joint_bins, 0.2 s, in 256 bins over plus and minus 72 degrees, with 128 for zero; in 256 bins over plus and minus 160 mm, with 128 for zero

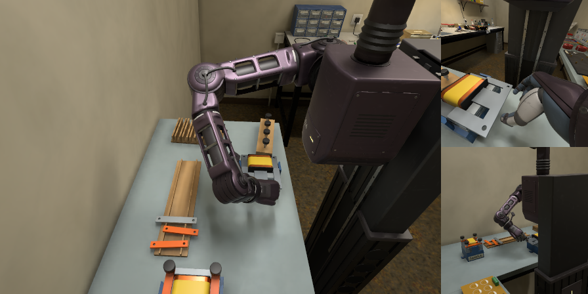R joints 85 -7 -121 102 -55 81 110, 206 9 101, 0 -58 -82, -100 0 0, 30, tips 13 10 105, 13 69 106, 6 36 62, -9 33 55, -18 33 50. Torso joints 749. Base. Camera 309 476 662, 3 -75 -66, -100 -5 1

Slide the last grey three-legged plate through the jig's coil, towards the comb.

126 128 126 127 126 127 127 95 128 128 128 128 128 128 128 128 128 128 128 128 128 128 128 128 128 128 128
